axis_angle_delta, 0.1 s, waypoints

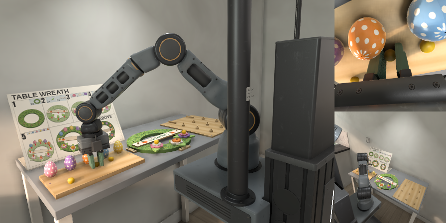R 372 389 19, 0 -1 -100, -6 -100 1, 19. Base. Camera -385 625 347, 78 -58 -21, -61 -79 -6

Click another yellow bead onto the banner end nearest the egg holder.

position: 0.0 -0.2 2.3; gripper: 0.9
base: 0.0 0.0 0.0
